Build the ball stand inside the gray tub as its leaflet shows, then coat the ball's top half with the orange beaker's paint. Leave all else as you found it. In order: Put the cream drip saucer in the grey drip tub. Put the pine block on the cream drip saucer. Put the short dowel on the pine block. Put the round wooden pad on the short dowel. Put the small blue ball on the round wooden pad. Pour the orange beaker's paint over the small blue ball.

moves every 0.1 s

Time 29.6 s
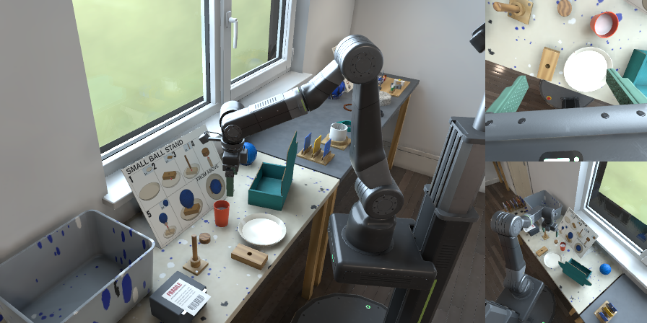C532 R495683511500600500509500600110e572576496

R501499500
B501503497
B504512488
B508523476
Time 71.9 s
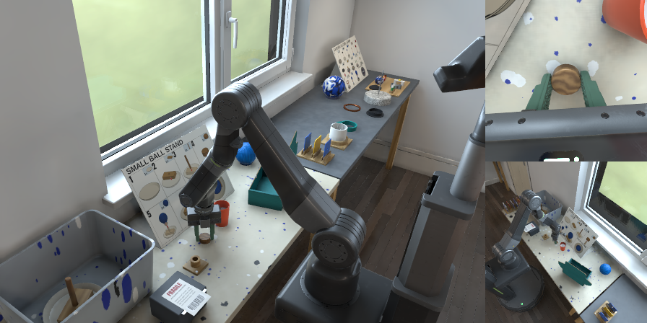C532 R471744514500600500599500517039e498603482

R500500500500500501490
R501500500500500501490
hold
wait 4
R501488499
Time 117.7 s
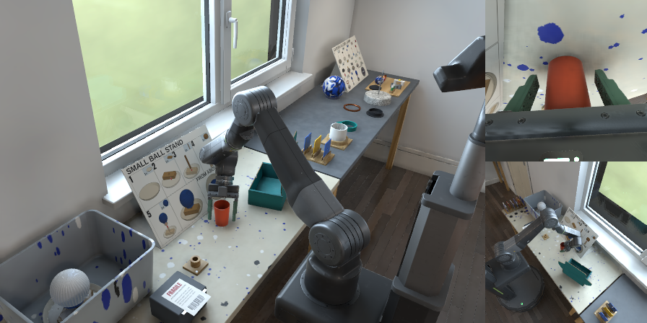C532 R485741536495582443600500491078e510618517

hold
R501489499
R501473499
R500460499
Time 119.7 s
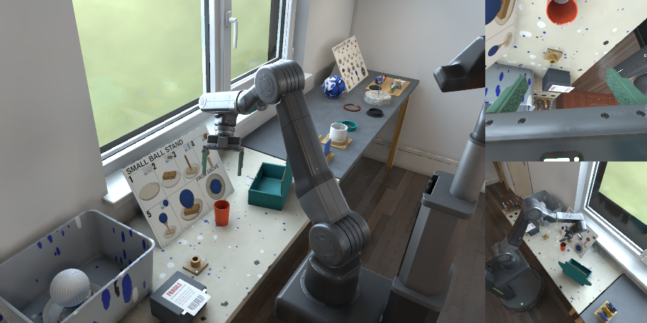C532 R485691535495582443600500491110e525593498

R500499498
R500499499
hold
hold
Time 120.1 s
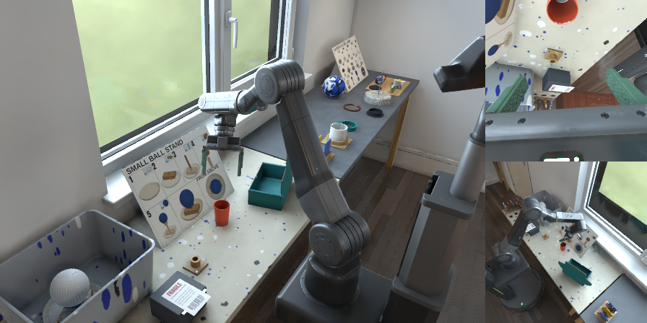C532 R485691535495582443600500491110e525593498

hold
hold
hold
hold
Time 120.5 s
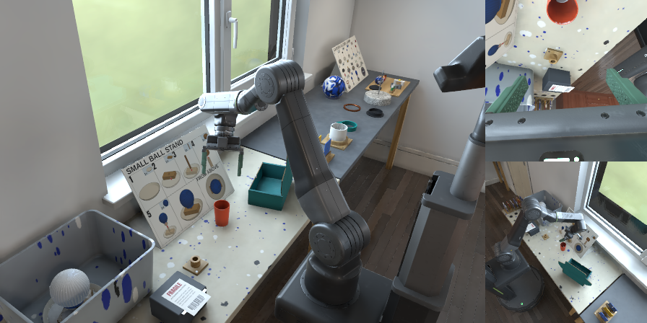C532 R485691535495582443600500491110e525593498

hold
hold
hold
hold
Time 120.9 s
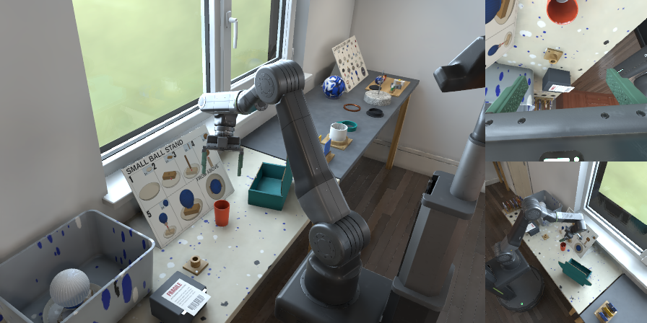C532 R485691535495582443600500491110e525593498

hold
hold
hold
hold
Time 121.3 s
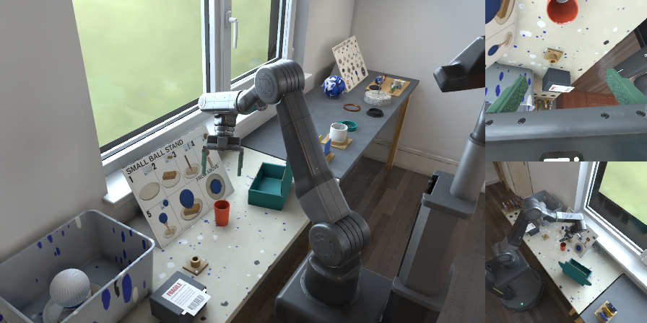C532 R485691535495582443600500491110e525593498

hold
hold
hold
hold
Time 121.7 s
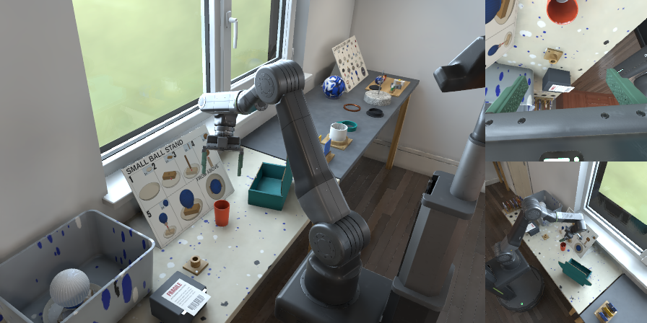C532 R485691535495582443600500491110e525593498

hold
hold
hold
hold
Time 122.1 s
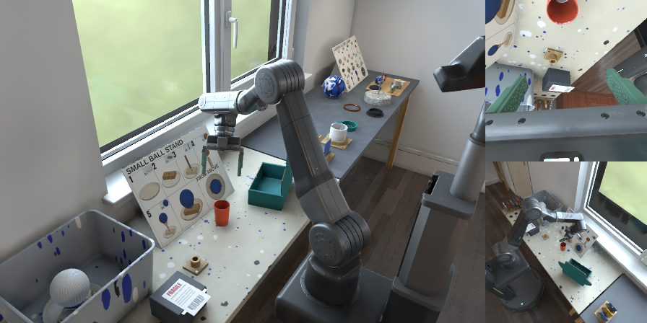C532 R485691535495582443600500491110e525593498

done
